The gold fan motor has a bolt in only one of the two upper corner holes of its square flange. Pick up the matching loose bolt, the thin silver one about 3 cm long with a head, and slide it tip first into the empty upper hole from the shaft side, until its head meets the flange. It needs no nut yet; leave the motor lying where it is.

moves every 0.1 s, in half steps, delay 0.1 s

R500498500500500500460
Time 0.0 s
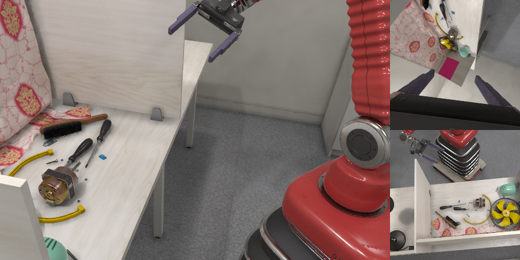C535 R500584470443534425582533453128

R506500491504500499460
R512506473512498496460
R515514456521494492460
R512522443527488490460
R502530439530484490460
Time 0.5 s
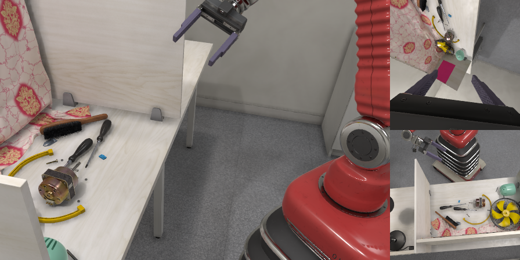C535 R502587463447544427585535460103

R490536443531482492460
R478538451530480493460
R470538460531478494460
R462540466530478497460
R458540471529478498460
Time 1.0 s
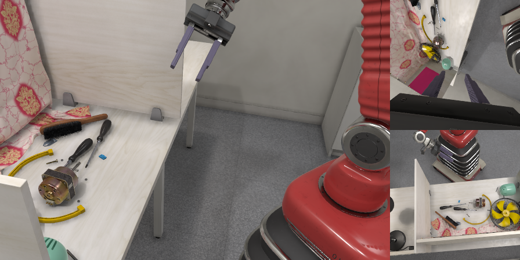C535 R497597449464567435592537487058

R456540475529478498460
R453538478530478500500
R450538480530480503500
R450538483531480504500
R446540485529478506500
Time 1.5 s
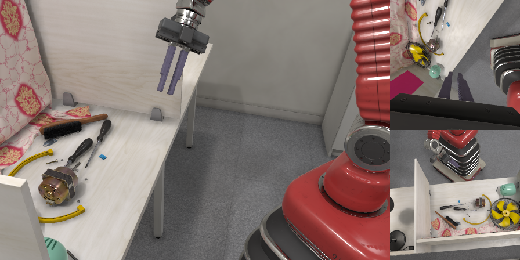C535 R484608443476583450592537516013

R445540486529478506500
R443540488529480506500
R442540489529480508500
R443542490529478508500
R441540492529478508500
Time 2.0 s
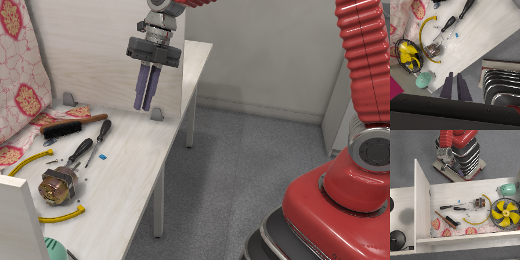C535 R469620439479593469584533544013

R438542494530478510500
R438542497528478511500
R438542497528478511500
R436542498528478511500
R434544499527478512500
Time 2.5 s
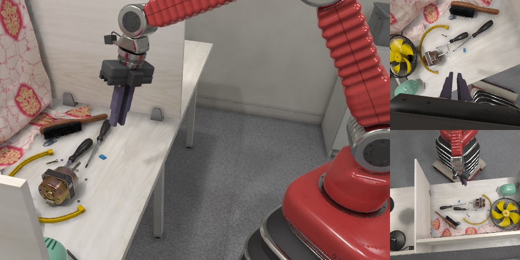C535 R452632437476597490569524568013

R436544501526478511500
R434546502526476511500
R432546503525476514500
R431546504525476514500
R431546504525476514500
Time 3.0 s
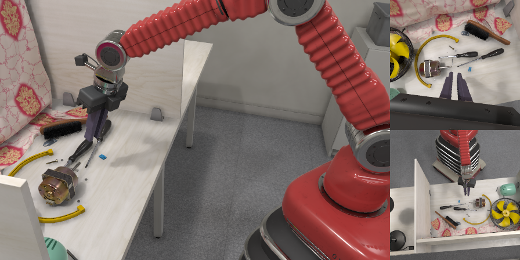C535 R433645437466594507550512586013

R438544507522478513500
R446538508518480511500
R456530508513486508500
R468522507506494505500
R481512504
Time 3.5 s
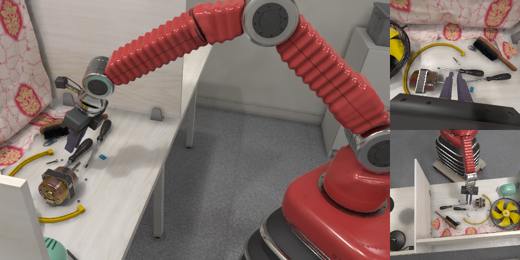C535 R419656439457589515534500594013

hold
hold
hold
hold
hold
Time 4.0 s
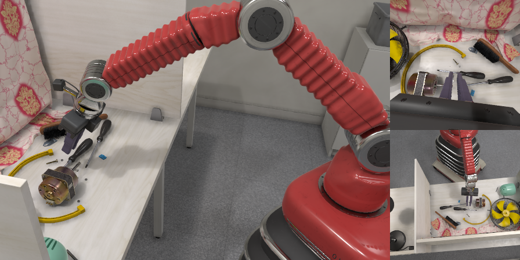C535 R417657439456588516534500594013

R501496502
hold
hold
hold
hold
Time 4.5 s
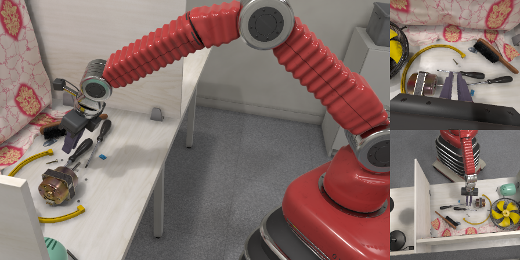C535 R417657439456588516534500594013

hold
hold
R496518501
R491538502498498501500
R493556500
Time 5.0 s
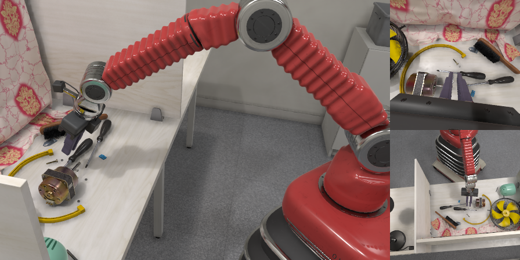C535 R416660439456589515534500594013

R496558501
R500554500
R500540500
R502526499
R502518499
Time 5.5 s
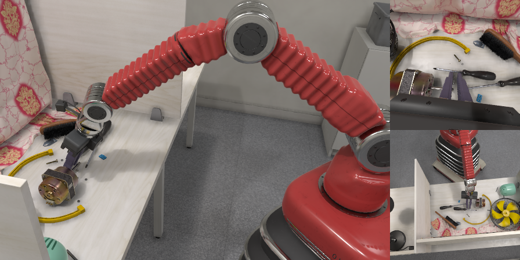C535 R415674439456588515533501594013

R501508502
R501502502
hold
hold
R500500500500500500496
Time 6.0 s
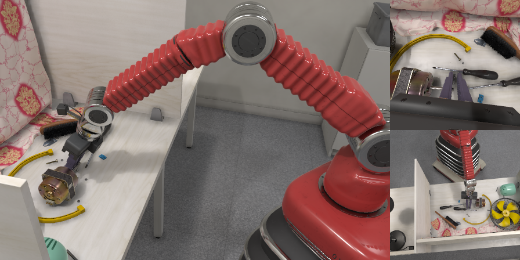C535 R416675439456588515533501594013

hold
R500500500500500500496
R500500500500500500496
R500500500500500500497
hold
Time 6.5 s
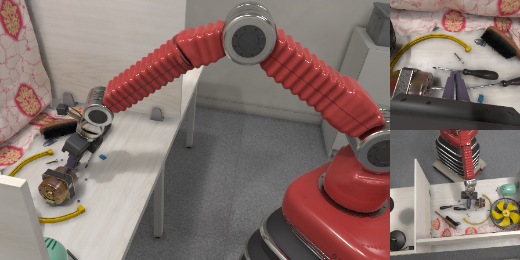C535 R416675439456588515533501594003

R501496502500500500497
R501480502500498500500
R501458502500494500500
R502444503500484500504
R507438502500472500500
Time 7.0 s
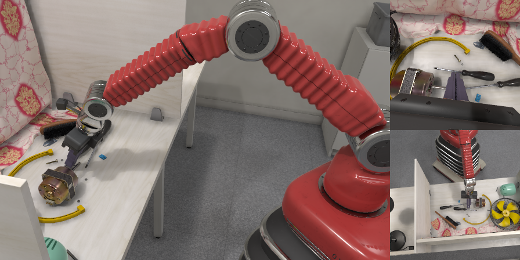C535 R416670439455588513530501596002

R513436500501466502500
R520440500501466502500
R533466498500466500500
R545494494499466496500
R544522489499466496500
